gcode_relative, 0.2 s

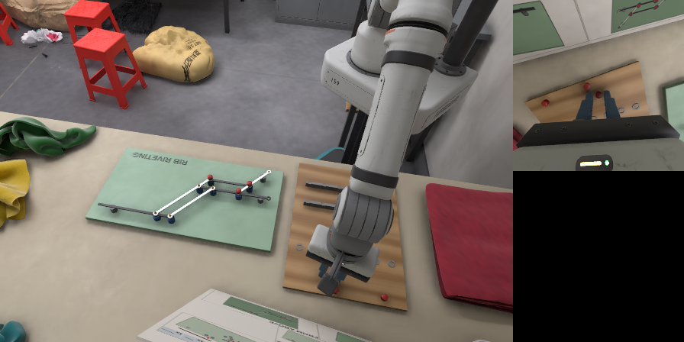R 585 322 28, 0 0 -100, 41 -91 0, 20. Base. Camera 869 408 650, -42 -47 -77, -76 65 2

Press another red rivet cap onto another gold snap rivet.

G91 G1 X0.5 Y0.3 Z-4.2
